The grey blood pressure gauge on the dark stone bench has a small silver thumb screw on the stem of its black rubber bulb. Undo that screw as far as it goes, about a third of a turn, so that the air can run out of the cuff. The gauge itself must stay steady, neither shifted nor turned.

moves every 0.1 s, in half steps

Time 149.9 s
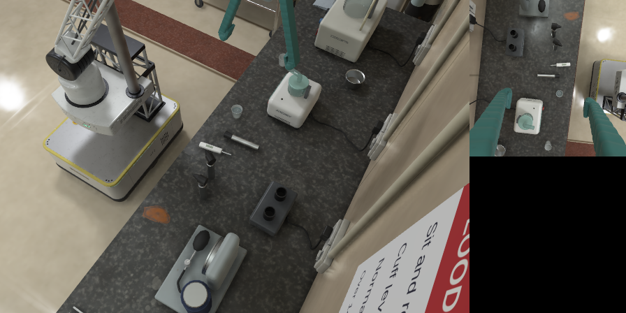C560 R518692447500600500414500552190e418652496

R500500500500500500460
R493504488500498500460
R486510467500496500460
R474518442498494499500
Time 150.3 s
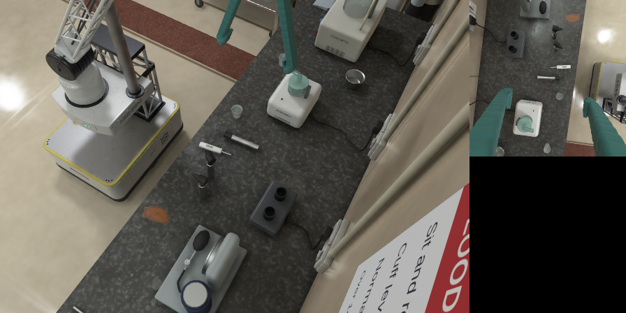C560 R516694442500600500413500550186e417652494

R465526419498492499460
R460528407496490499460
R461532403496490499460
R460530405496490499460
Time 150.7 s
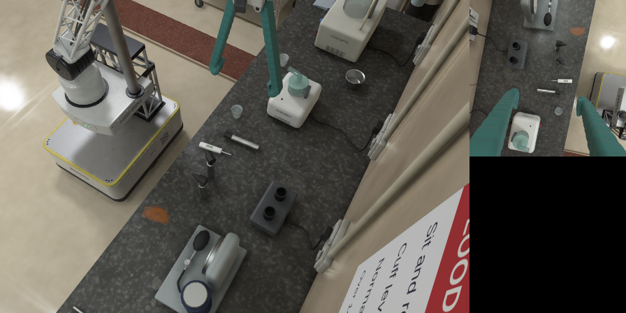C560 R508700423501600499410501543151e410650488

R461532403494490498460
R460532405494490498460
R460530405494490498460
R461532403494490498460
